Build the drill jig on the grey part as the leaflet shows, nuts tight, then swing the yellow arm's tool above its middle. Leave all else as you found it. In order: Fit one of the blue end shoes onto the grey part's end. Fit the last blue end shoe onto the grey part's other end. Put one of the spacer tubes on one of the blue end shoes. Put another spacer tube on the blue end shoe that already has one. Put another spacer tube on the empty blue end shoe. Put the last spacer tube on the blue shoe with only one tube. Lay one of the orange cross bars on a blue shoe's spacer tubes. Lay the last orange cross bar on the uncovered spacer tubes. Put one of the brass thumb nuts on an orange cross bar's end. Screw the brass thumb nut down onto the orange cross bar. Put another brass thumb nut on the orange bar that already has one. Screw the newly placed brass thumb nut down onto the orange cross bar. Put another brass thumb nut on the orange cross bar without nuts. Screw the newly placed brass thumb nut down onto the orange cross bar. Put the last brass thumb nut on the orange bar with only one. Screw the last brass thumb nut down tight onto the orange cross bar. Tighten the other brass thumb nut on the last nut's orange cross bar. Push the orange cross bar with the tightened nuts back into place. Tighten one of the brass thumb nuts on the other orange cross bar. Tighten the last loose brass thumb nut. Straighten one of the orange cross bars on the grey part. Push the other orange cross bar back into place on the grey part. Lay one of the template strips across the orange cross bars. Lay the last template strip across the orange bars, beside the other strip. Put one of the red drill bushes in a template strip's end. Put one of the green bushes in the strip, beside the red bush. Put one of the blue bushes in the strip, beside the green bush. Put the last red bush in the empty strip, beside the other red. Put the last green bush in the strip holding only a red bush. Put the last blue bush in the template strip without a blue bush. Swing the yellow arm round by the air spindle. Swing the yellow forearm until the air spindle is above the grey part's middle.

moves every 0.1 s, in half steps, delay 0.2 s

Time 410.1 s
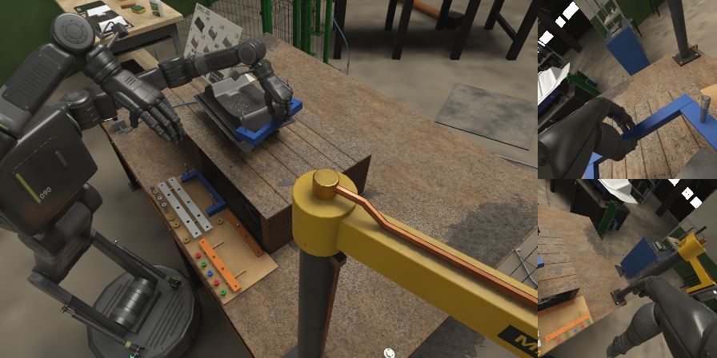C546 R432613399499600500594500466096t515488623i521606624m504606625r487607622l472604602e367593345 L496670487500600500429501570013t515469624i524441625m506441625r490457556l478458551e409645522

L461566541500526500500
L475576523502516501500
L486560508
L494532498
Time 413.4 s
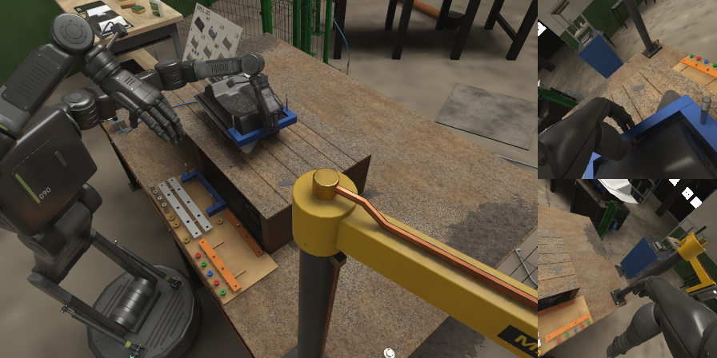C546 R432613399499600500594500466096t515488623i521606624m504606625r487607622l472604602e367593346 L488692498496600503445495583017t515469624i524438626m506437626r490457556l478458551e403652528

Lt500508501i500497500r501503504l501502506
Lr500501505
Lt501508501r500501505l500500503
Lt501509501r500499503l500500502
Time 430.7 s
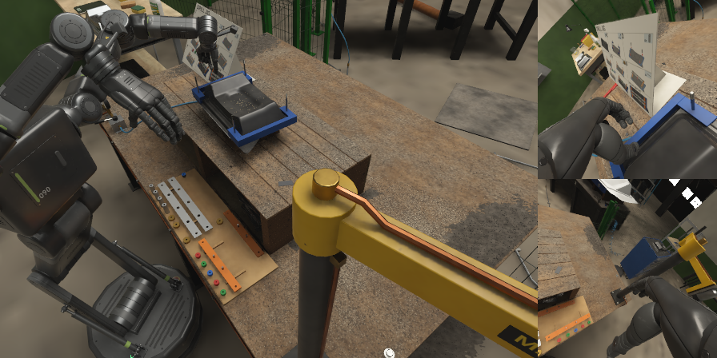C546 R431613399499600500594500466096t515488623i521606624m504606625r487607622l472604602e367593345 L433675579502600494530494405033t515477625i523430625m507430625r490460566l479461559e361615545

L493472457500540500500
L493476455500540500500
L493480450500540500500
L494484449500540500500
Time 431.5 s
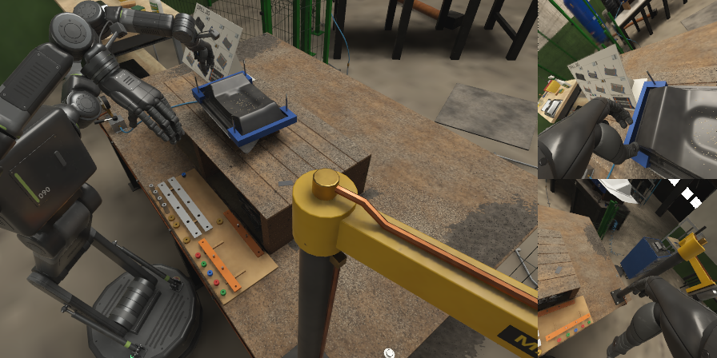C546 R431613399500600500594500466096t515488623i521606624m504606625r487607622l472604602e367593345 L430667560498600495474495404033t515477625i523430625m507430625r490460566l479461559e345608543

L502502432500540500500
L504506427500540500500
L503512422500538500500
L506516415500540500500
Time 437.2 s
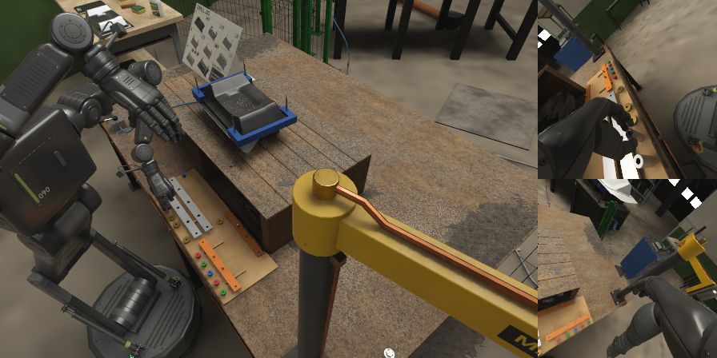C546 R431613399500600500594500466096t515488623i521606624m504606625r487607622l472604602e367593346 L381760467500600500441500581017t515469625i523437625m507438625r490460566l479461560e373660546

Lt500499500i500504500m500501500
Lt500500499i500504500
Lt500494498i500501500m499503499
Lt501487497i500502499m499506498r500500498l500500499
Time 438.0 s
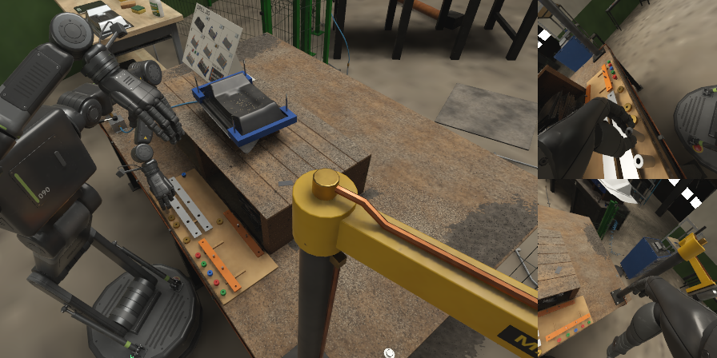C546 R431613399500600500594500466096t515488623i521606624m504606625r487607622l472604602e367593346 L381760467500600500441500581010t515465624i524439625m506440626r490460563l479461557e373660546

Li499506498r500500497l500500498
Lr500500497l500500498
Ll500499498
L501492498t500488496r500499497l500499498
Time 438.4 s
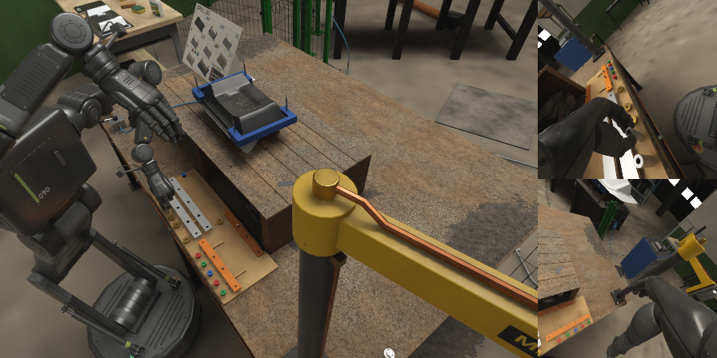C546 R431613399500600500594500466096t515488623i521606624m504606625r487607622l472604602e367593346 L381760467500600500441500581010t515465624i524440625m506441625r490460560l479461554e373660546

L501484498l500499498
L501476498t501487496i499506498
L503472497500498500500m500507497r499499499l500499499
L518464498500496500500i499507498
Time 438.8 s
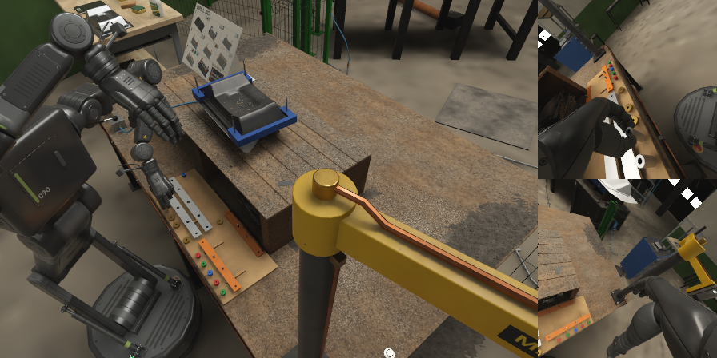C546 R431613399500600500594500466096t515488623i521606624m504606625r487607622l472604602e367593346 L381757467500600500441500581010t515465624i524440625m506441625r491459557l479460552e373658547

L538456501500490500500
L568454502500484500500t500486496i498507498m499508497r500498499l500499499
L593454503500476500500
L605452505500472500500t501485495
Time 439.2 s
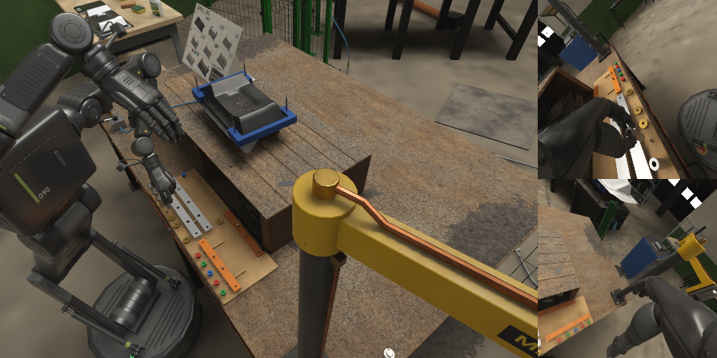C546 R431613399500600500594500466096t515488623i521606624m504606625r487607622l472604602e367593346 L388749468500600500436500577010t515465624i524440625m507441625r490458556l478459551e375651547

L605448509500468500500
L596440512500468500500
L589430514500468500500
L577418516500468500500
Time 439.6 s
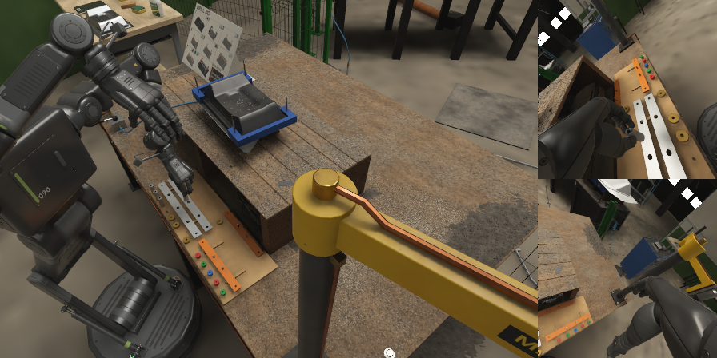C546 R431613399500600500594500466096t515488623i521606624m504606625r487607622l472604602e367593346 L409739470500600500421500562010t516465624i523440625m506441625r490457556l478458550e375645547

L566410518501468498500
L557402524501468498500
L550400527500470500500
L544396531500470500500
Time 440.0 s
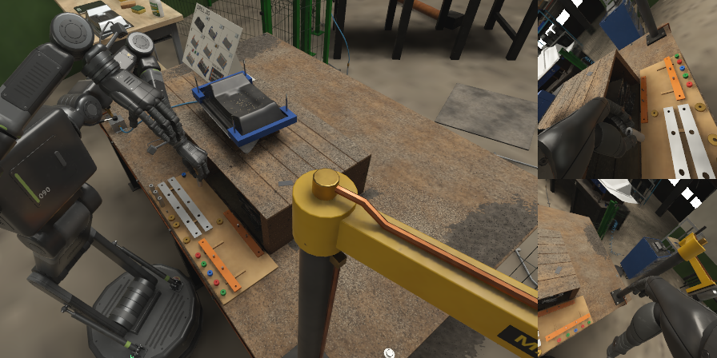C546 R431613399500600500594500466096t515488623i521606624m504606625r487607622l472604602e367593346 L423722474500600500410500543010t516465624i523439625m506442625r490457556l478458550e373634546

L538398536500470500500t499486495i499508497
L534398545500470500500e455418483
L532400551500472500500
L528404557500474500500
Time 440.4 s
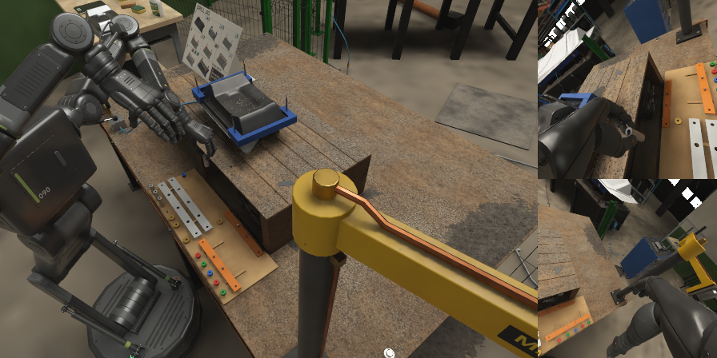C546 R431613399499600500594500466096t515488623i521606624m504606625r487607622l472604602e367593346 L432701482500600500403500523010t515465624i524440625m506442625r490457556l478458550e366617544

L526408563502474501500
L525416571500474500500
L526420578500476500500
L525426586500478500500
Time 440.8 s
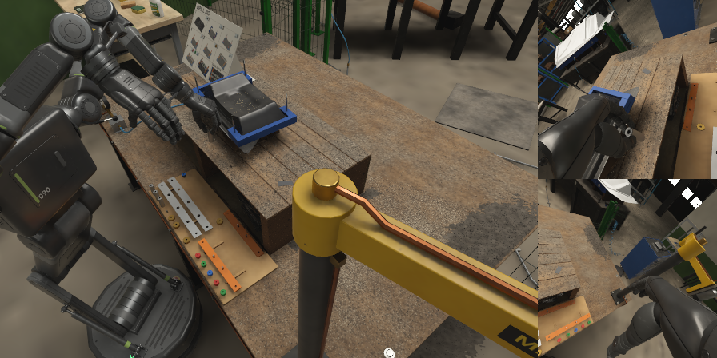C546 R431613399500600500594500466096t515488623i521606624m504606625r487607622l472604602e367593346 L438683494500600500400500504009t515465624i524440625m506442625r490457556l478458550e355602538

L522434589502480501500
L523442594502480501500
L525446599500482500500
L527452600500484500500
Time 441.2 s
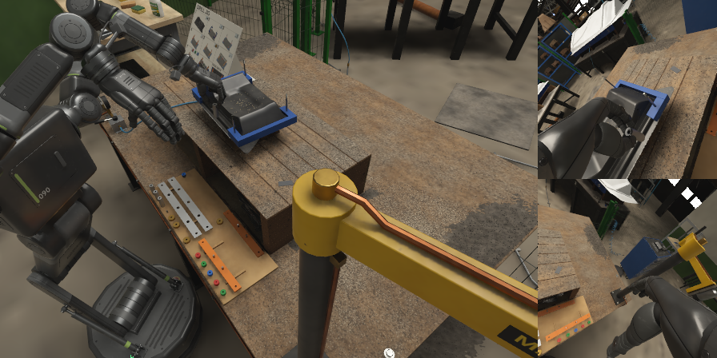C546 R431613399500600500594500466096t515488623i521606624m504606625r487607622l472604602e367593346 L443669513500600500401500489009t515465624i524440625m506442625r490457556l478458550e348598537

L526458602500486500500
L526464602502486501500
L526466602503488499500
L527468604503488499500
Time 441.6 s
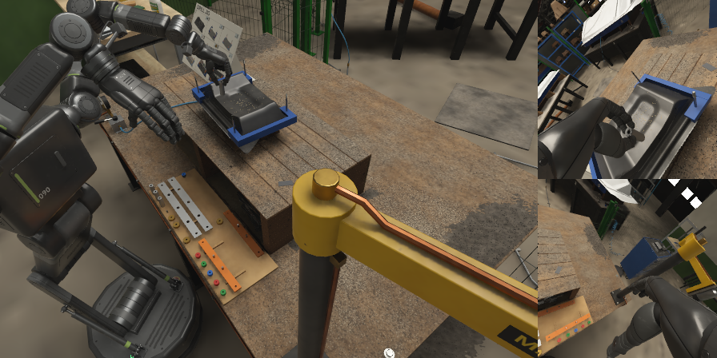C546 R431613399500600500594500466096t515488623i521606624m504606625r487607622l472604602e367593346 L448661534500600499402500479009t515465624i524440625m506442625r490457556l478458550e347602540

L528470607502490501500e531526514
L530474607500490500500e540528513
L529480605501490498500e547530511
L530484607503490499500
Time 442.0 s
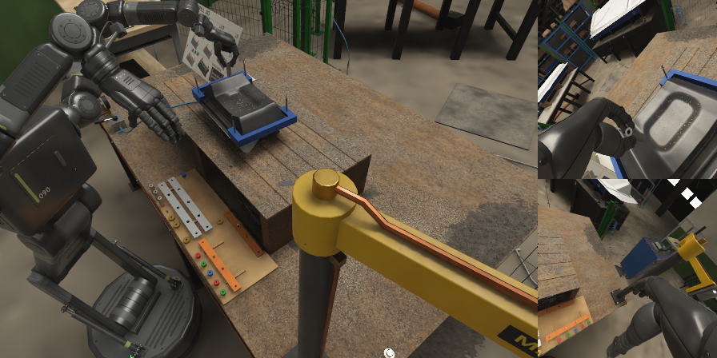C546 R431612399500600500594500466096t515488623i521606624m504606625r487607622l472604602e367593345 L454655556500600499404499472009t515465624i524440625m506442625r490457556l478458550e353608542

L530486607502492501500
L528494598502492501500
L525502588503494499500
L521510576503494499500
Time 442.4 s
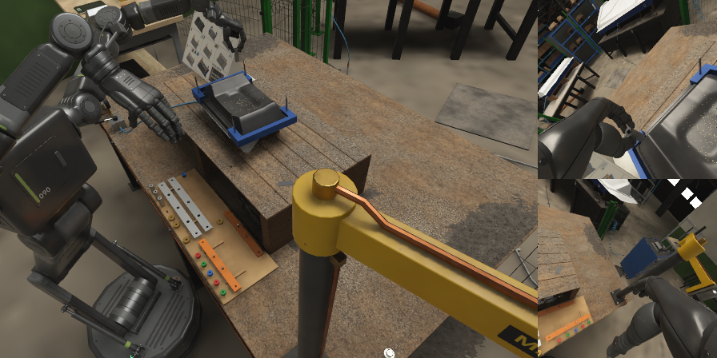C546 R431613399500600500594500466096t515488623i521606624m504606625r487607622l472604602e367593345 L460653578499600499406499466009t515465624i524440625m506442625r490457556l478458550e365616544

L513522556
L507524533
L501512513
hold
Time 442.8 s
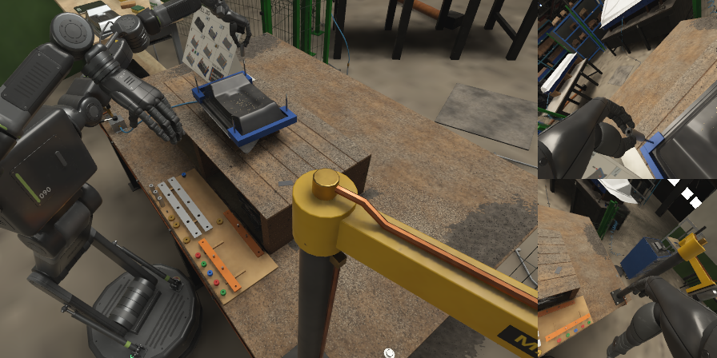C546 R431613399500600500594500466096t515488623i521606624m504606625r487607622l472604602e367593345 L464657591499600500407499464009t515465624i524440625m506442625r490457556l478458550e376622542

hold
hold
L498498495
L498498495500498500500
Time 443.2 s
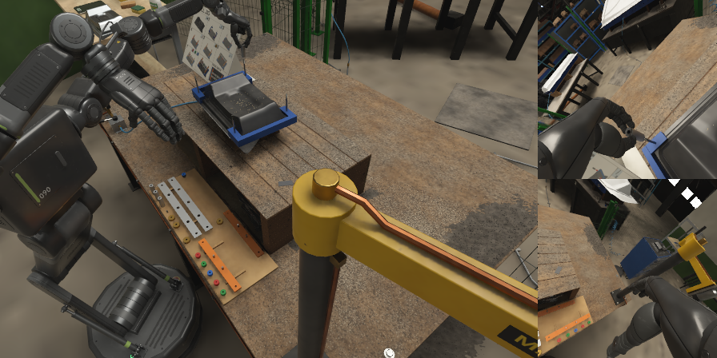C546 R431613399500600500594500466096t515488623i521606624m504606625r487607622l472604602e367593345 L464658591500600500407500464009t515465624i524440625m506442625r490457556l478458550e377622542

L497500497503498499500
L495504496505500498500
L492508493506500496500
L493508491506500496500
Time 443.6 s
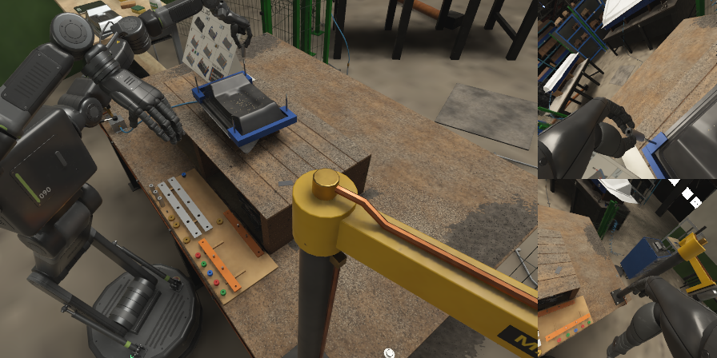C546 R431613399499600500594500466096t515488623i521606624m504606625r487607622l472604602e367593345 L464658591501600502407501463009t515465624i524440625m506442625r490457556l478458550e375622543

L495508492504500495500
L496508494
L497510497
L497510497
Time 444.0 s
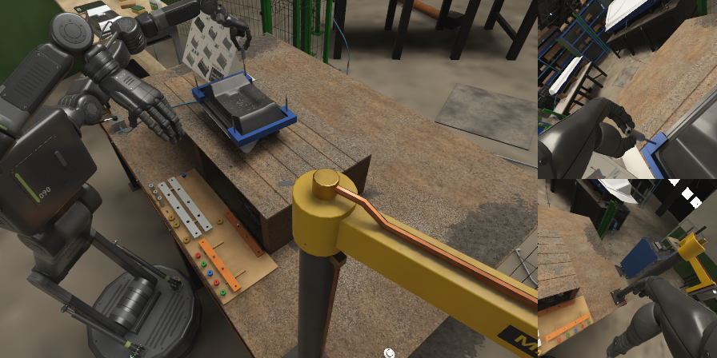C546 R431613399500600500594500466096t515488623i521606624m504606625r487607622l472604602e367593345 L464660590503600504407505463009t515465624i524440625m506442625r490457556l478458550e370623545

L497508497
hold
hold
Lt500486496i498509497
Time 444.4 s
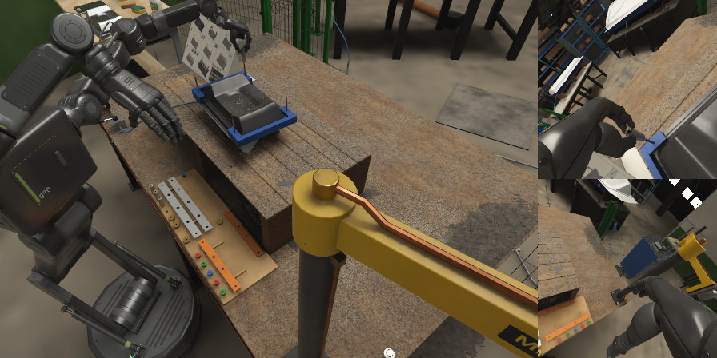C546 R431613399500600500594500466096t515488623i521606624m504606625r487607622l472604602e367593345 L463662591503600504407505463009t515465624i524440625m506442625r490457556l478458550e370624546

hold
hold
hold
hold
L495496496
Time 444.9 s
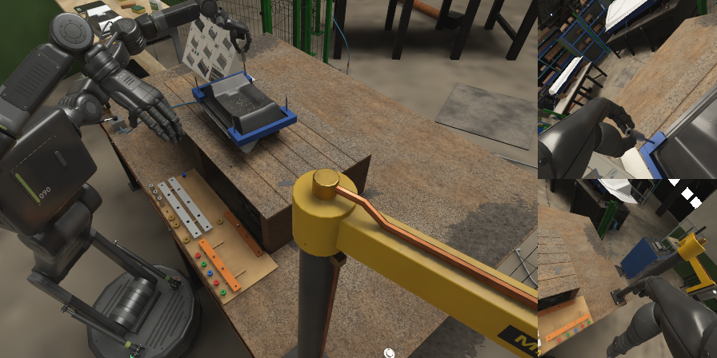C546 R431613399500600500594500466096t515488623i521606624m504606625r487607622l472604602e367593345 L463662590503600504407505463010t515466625i523441625m506442625r490457556l478458550e370624546

hold
hold
hold
L498518495e501504503
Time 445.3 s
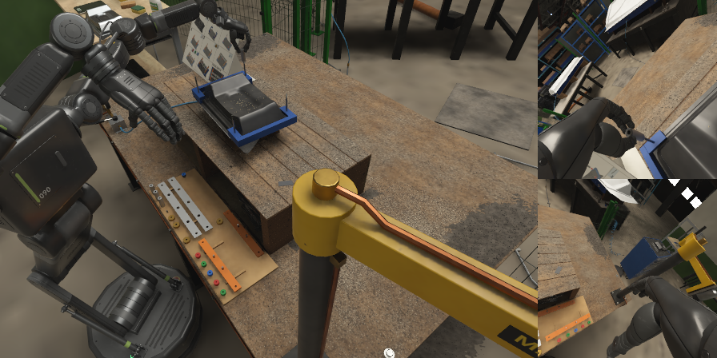C546 R431613399500600500594500466096t515488623i521606624m504606625r487607622l472604602e367593345 L463662590503600504407505463010t515466625i523441625m506442625r490457556l478458550e369624546

L497538497e498512506
L497550497e497518507
L499550497e500518506
L497550497
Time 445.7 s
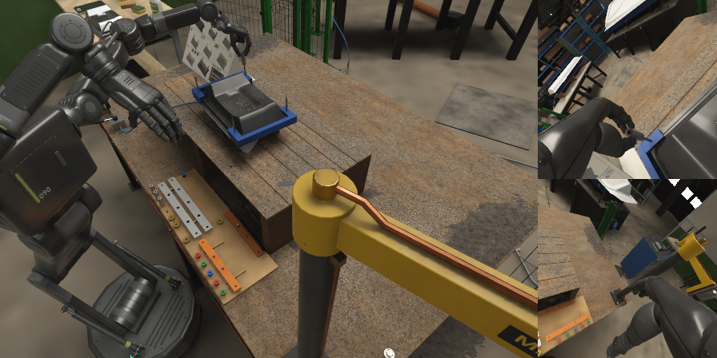C546 R431613399500600500594500466096t515488623i521606624m504606625r487607622l472604602e367593345 L463669590504600504407505463010t515466625i523441625m506442625r490457556l478458550e368625546

L497544497
L497534497
L497524497
hold
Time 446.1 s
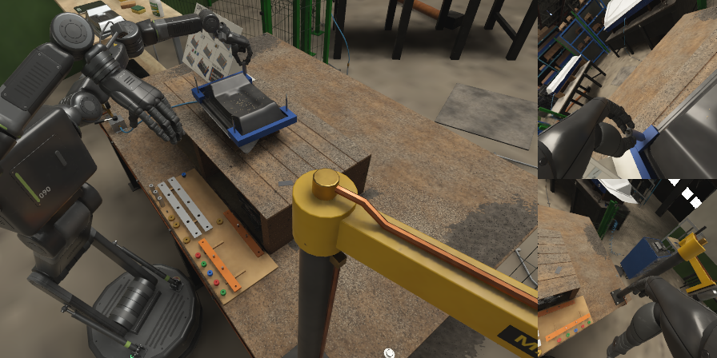C546 R431613399500600500594500466096t515488623i521606624m504606625r487607622l472604602e367593345 L463678590503600504407505463009t514466625i523440625m506442625r490457556l478458550e368628547

hold
L497498497
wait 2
Lt500493498i499504499m500503499
Lt500501500i500501500m500501500
Li500499500m500499500
Lt500501500i500499500m500498500
